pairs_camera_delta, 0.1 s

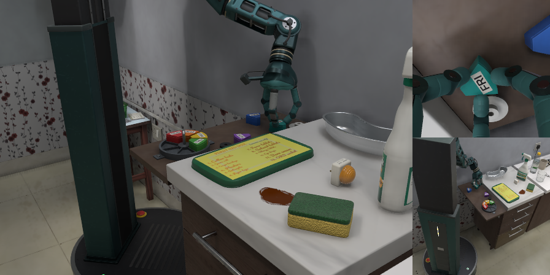R 198 -50 1167, 4 93 37, 42 -35 84, 28, tips 0 -23 152, 18 10 152, -19 11 152. Base. Camera 391, -4 -93 -37

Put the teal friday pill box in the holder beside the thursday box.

position x=+0 y=-4 z=-1 grip=-16 thumb thumb_x=+0 thumb_y=+7 thumb_z=-3 index index_x=-10 index_y=-7 index_z=-5 middle middle_x=+9 middle_y=-5 middle_z=-5 | base forward=+0 left=+0 turn_left=+0.0
